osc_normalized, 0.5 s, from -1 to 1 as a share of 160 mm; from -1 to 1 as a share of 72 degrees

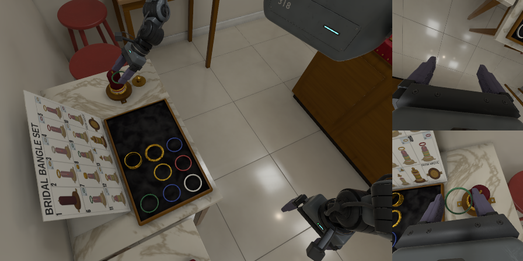R 414 -472 155, 72 -19 -67, -25 -97 0, 64. L 376 326 228, 3 -4 -100, -12 -99 3, 94. Base. Camera 643 169 829, -37 -33 -87, -73 68 5

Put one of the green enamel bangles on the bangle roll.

[0.035, -0.343, 0.020, 0.003, -0.002, -0.049, -0.25, 0.000, 0.000, 0.000, 0.000, 0.000, 0.000, -1.00, 0.000, 0.000, 0.000]
